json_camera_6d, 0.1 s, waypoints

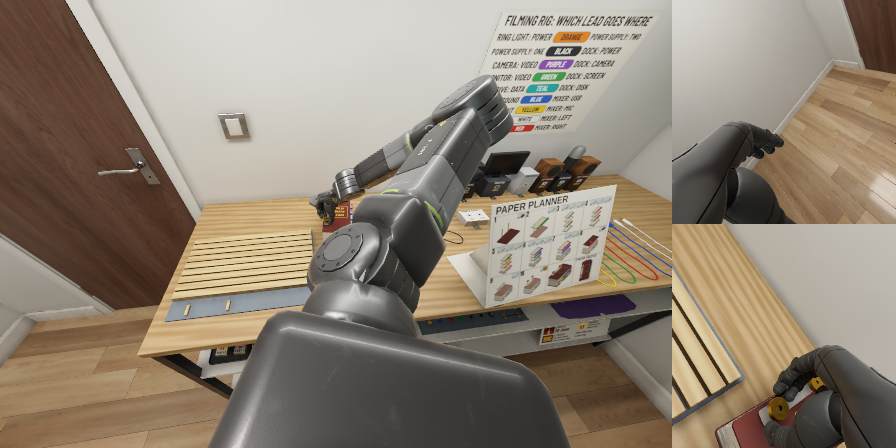R -34 -21 794, -1 72 70, -55 -59 60, 29, tips 15 25 124, 24 69 125, 6 68 125, -10 40 66, -21 39 59. L -348 320 -182, -1 72 69, 97 16 -16, 96, tips 15 12 123, 21 -106 124, 4 -106 125, -13 -107 122, -28 -104 102. Base. Head -77 44. Camera 623, 1 -72 -69
{"right": {"position": [-0.034, -0.021, 0.794], "rotation": [-0.838, 0.374, -0.398, -0.546, -0.586, 0.599], "gripper": 0.029, "thumb": [0.015, 0.025, 0.124], "index": [0.024, 0.069, 0.125], "middle": [0.006, 0.068, 0.125], "ring": [-0.010, 0.040, 0.066], "little": [-0.021, 0.039, 0.059]}, "left": {"position": [-0.348, 0.320, -0.182], "rotation": [0.224, -0.672, 0.706, 0.975, 0.161, -0.156], "gripper": 0.096, "thumb": [0.015, 0.012, 0.123], "index": [0.021, -0.106, 0.124], "middle": [0.004, -0.106, 0.125], "ring": [-0.013, -0.107, 0.122], "little": [-0.028, -0.104, 0.102]}, "base": [0.000, 0.000, 0.000], "head": [-1.346, 0.763]}

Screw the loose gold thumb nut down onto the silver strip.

{"right": {"position": [-0.034, -0.021, 0.794], "rotation": [-0.849, 0.357, -0.389, -0.528, -0.588, 0.613], "gripper": 0.019, "thumb": [0.015, 0.030, 0.124], "index": [0.024, 0.063, 0.125], "middle": [0.006, 0.063, 0.125], "ring": [-0.010, 0.040, 0.066], "little": [-0.021, 0.039, 0.059]}, "left": {"position": [-0.349, 0.320, -0.182], "rotation": [0.223, -0.675, 0.703, 0.975, 0.159, -0.156], "gripper": 0.096, "thumb": [0.015, 0.012, 0.123], "index": [0.021, -0.106, 0.124], "middle": [0.004, -0.106, 0.125], "ring": [-0.013, -0.107, 0.122], "little": [-0.028, -0.104, 0.102]}, "base": [0.000, 0.000, 0.001], "head": [-1.342, 0.763]}
